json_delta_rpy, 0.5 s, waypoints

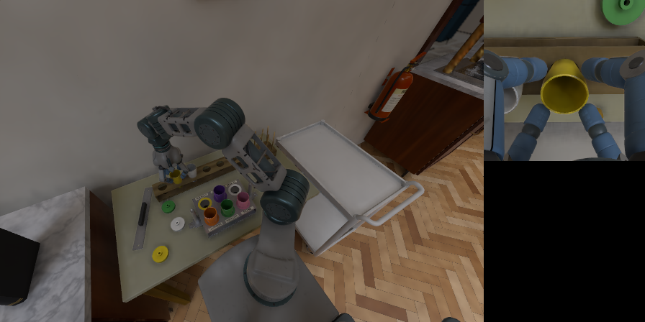R 573 139 107, 0 0 -100, 72 69 0, 53, tips 0 -36 158, 36 0 158, 0 36 158, -36 0 158. Base. Camera 8 125 752, 57 -32 -76, -49 -87 0

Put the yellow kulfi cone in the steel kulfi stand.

{"arm": {"position": {"x": 0.2, "y": 0.1, "z": -9.1}, "rotation": {"roll": 0.0, "pitch": -0.1, "yaw": 0.0}, "grip": 0.15, "thumb": {"thumb_x": 0.0, "thumb_y": 8.8, "thumb_z": 0.0}, "index": {"index_x": -9.1, "index_y": 0.0, "index_z": -0.7}, "middle": {"middle_x": 0.0, "middle_y": -10.3, "middle_z": 0.0}, "ring": {"ring_x": 9.1, "ring_y": 0.0, "ring_z": -0.7}}, "base": {"forward": -0.1, "left": 0.0, "turn_left": 0.0}}
